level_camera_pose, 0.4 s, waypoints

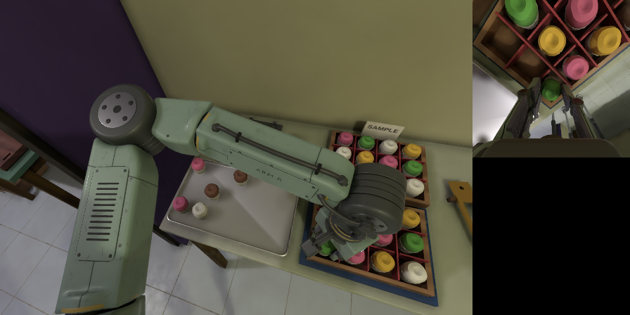R 140 530 118, 0 100 0, 45 0 -89, 37. Base. Camera 584, -10 82 56, 99 12 0
R535632280500600500545500411037 B500500500

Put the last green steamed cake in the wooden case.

R535632280500600500545500411048
